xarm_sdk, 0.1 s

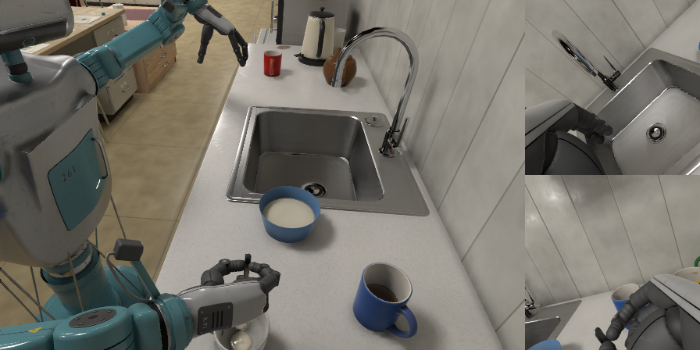R 620 -323 161, 13 89 -45, 99 -13 3, 0, tips 18 35 107, 20 53 108, 6 38 69. L 473 277 249, 0 0 -100, -100 0 0, 96, tips 15 12 123, 21 -106 124, 4 -106 125. Camera 651 -619 560, -5 79 -61, 100 8 3
right.set_servo_cartesian([620.2, -323.0, 160.6, 176.2, -63.5, 86.1])
right.set_gripper_position(0)
right.move_thumb(18.3, 34.6, 107.0)
right.move_index(19.5, 53.2, 107.8)
right.move_middle(5.6, 37.7, 68.6)
left.set_servo_cartesian([473.3, 276.6, 249.2, -180.0, 0.0, -89.9])
left.set_gripper_position(850)
left.move_thumb(15.2, 12.0, 123.1)
left.move_index(21.2, -105.7, 124.2)
left.move_middle(4.1, -106.2, 125.3)

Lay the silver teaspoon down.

right.set_servo_cartesian([619.6, -324.8, 162.2, 175.7, -64.3, 86.7])
right.move_thumb(18.2, 38.5, 105.2)
right.move_index(19.8, 50.0, 105.6)
right.move_middle(5.6, 37.6, 68.7)
